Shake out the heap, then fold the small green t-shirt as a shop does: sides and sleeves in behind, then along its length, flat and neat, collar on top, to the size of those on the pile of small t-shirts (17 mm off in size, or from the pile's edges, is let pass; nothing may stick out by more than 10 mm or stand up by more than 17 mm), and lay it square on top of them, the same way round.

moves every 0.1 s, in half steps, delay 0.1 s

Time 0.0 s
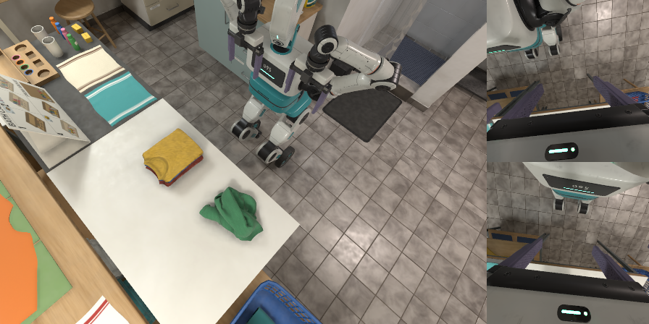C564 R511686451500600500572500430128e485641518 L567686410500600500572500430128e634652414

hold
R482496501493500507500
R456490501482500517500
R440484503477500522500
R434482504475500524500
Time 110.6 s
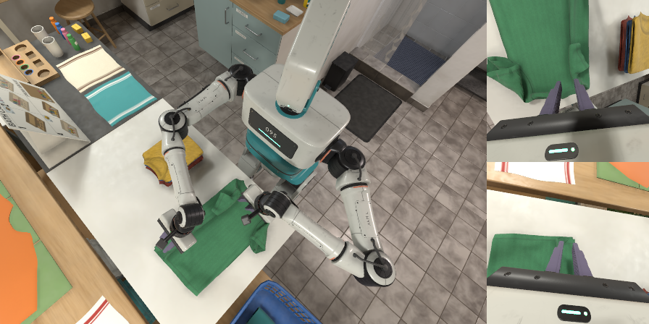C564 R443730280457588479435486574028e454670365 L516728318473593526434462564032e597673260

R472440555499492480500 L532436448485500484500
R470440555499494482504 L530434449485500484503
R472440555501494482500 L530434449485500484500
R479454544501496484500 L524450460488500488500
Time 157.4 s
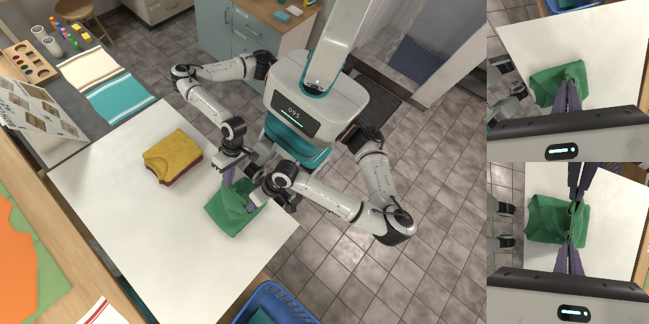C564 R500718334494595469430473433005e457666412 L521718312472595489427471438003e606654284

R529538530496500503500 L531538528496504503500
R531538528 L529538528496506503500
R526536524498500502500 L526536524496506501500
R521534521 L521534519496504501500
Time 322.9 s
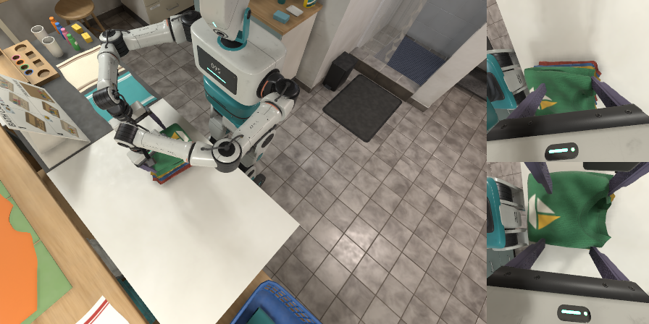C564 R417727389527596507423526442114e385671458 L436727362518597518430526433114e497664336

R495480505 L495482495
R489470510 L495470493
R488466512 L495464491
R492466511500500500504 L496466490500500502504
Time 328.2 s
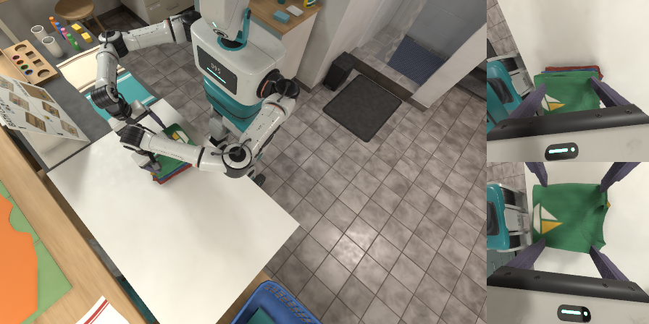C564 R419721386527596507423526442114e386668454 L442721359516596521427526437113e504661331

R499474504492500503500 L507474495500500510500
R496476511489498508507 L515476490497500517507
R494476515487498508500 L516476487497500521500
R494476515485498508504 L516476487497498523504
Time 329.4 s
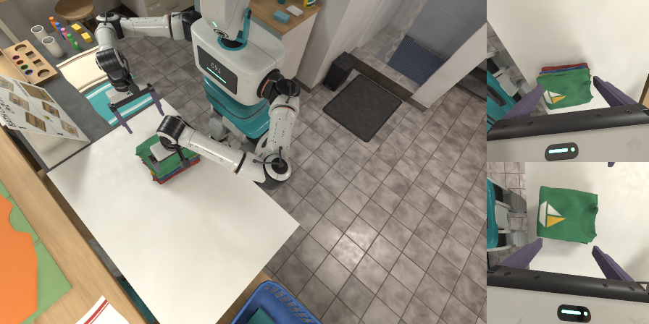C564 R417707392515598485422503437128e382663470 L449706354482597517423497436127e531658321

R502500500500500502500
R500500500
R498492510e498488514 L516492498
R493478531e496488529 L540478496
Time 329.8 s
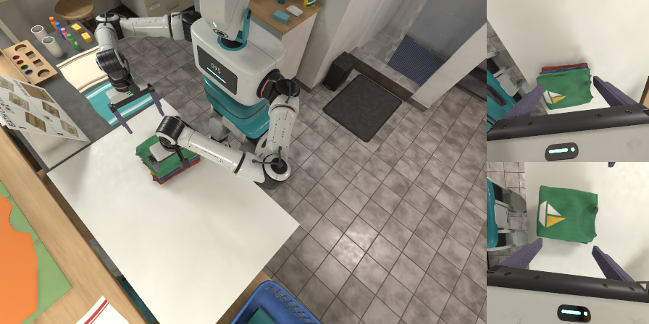C564 R417707392514598485422502437128e382662469 L449707354483597517423498436127e530658321

R491468546e496488541 L558468493
R491466548 L564466492
R489466548 L566468492
R489466546 L564466492
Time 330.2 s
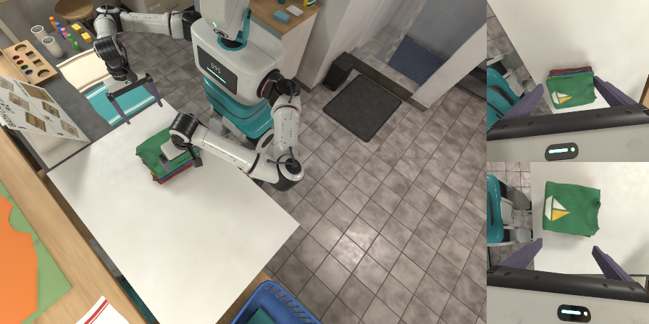C564 R415701400514598485422502438128e381659477 L460701352483597517424497436127e541656320

R489468548 L564466492
R489466548 L562466492
R493474535 L548474495
R499488516 L524488498
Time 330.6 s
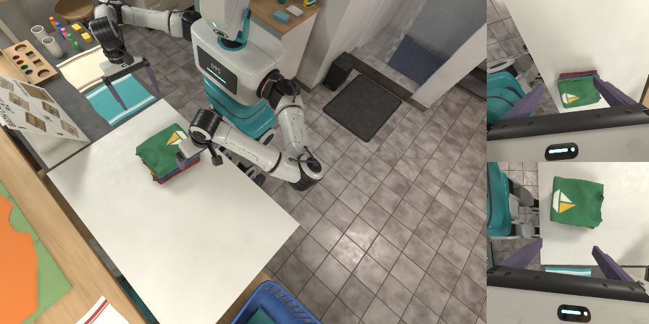C564 R412693411514598485422502437128e382657487 L474693350482597517424497436127e553655321

hold
hold
hold
hold
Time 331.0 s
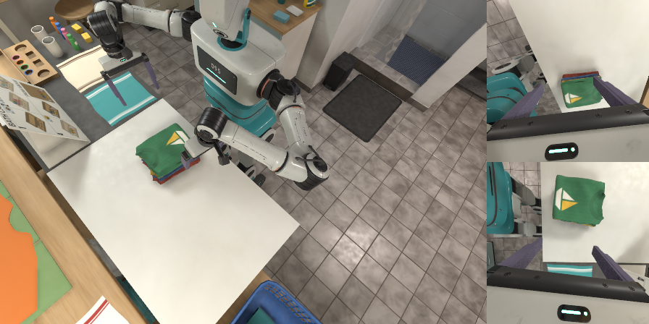C564 R412692413514598485422502437128e382657488 L477692350483597517423498436127e556654321

hold
hold
hold
hold
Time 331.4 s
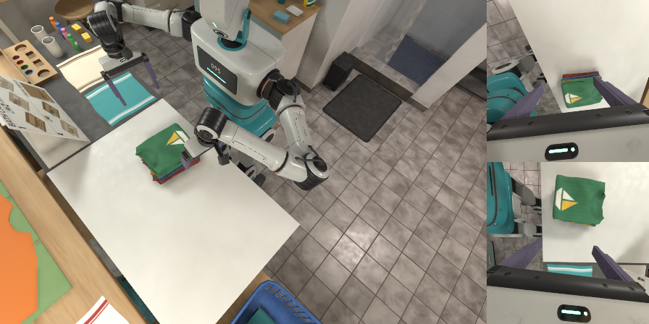C564 R412692413514598485422502437128e382657488 L477692350483597517423498436127e556654321

hold
hold
hold
hold
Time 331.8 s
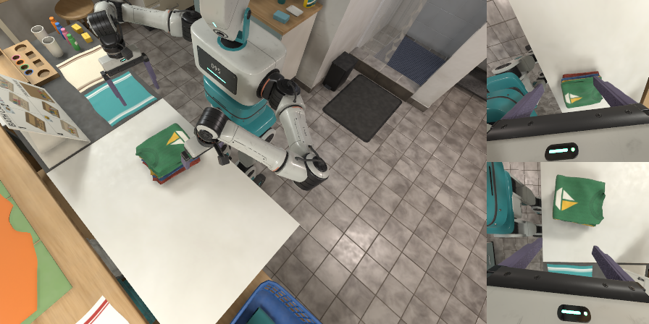C564 R412692413514598485422502437128e382657488 L477692350483597517423498436127e556654321

done
